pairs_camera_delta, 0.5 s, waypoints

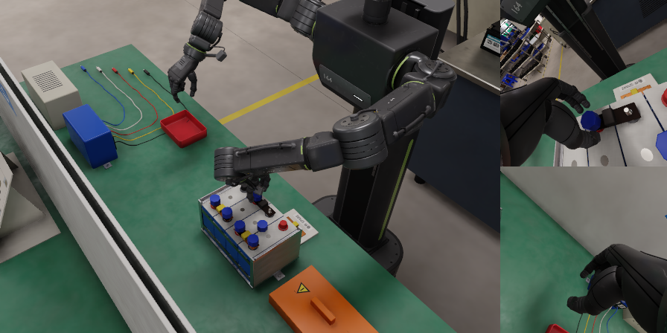R -186 -199 1315, 0 71 71, -80 43 -43, 21, tips 13 16 105, 13 62 105, 5 36 62, -8 34 56, -18 33 50. L 18 69 1206, 0 71 71, -56 58 -59, 37, tips 12 -14 105, 20 -64 106, 5 -64 106, -9 -34 55, -18 -33 50. Base. Camera 1055, 0 -71 -71

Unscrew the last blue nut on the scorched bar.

R: position x=+0 y=+0 z=+0 thumb thumb_x=+0 thumb_y=+0 thumb_z=+0 index index_x=+1 index_y=+0 index_z=+0 middle middle_x=+0 middle_y=+0 middle_z=-1 ring ring_x=+0 ring_y=+0 ring_z=+0 little little_x=+0 little_y=+0 little_z=+0 | L: position x=+0 y=+0 z=+0 rotation rx=-0.1 ry=+0.0 rz=-0.1 grip=-12 thumb thumb_x=+1 thumb_y=-6 thumb_z=+0 index index_x=+0 index_y=+6 index_z=+0 middle middle_x=+0 middle_y=+6 middle_z=+0 ring ring_x=+0 ring_y=+0 ring_z=+0 little little_x=+0 little_y=+0 little_z=+0 | base forward=+0 left=+0 turn_left=+0.0
